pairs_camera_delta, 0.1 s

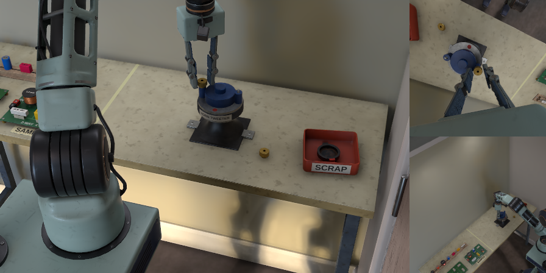R -6 -143 1389, 2 76 65, -94 23 -24, 31. Base. Camera 944, -2 -76 -64

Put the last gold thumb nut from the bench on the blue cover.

position x=+0 y=-8 z=-8 grip=+14 | base forward=+0 left=+0 turn_left=+0.0
